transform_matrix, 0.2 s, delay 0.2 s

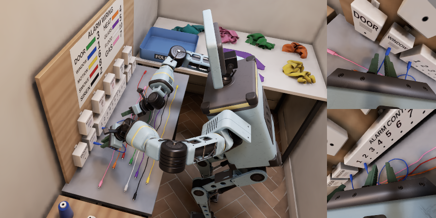R 599 88 918, 78 5 -63, -26 -88 -39, 23. L 634 309 912, 67 3 -74, 26 -95 20, 17. Base. Camera 249 1095 1975, 10 -72 -69, -97 -22 9
right matrix: 0.573 -0.262 0.777 0.599 -0.469 -0.882 0.048 0.088 0.672 -0.392 -0.628 0.918; gripper: 0.023
left matrix: 0.697 0.260 0.668 0.634 0.325 -0.945 0.030 0.309 0.639 0.196 -0.744 0.912; gripper: 0.017
base: 0.000 0.000 0.000

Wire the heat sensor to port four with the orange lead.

right matrix: 0.479 -0.501 0.721 0.597 -0.558 -0.808 -0.191 -0.018 0.678 -0.310 -0.666 0.913; gripper: 0.020
left matrix: 0.594 0.515 0.618 0.614 0.482 -0.843 0.238 0.320 0.643 0.156 -0.749 0.918; gripper: 0.014
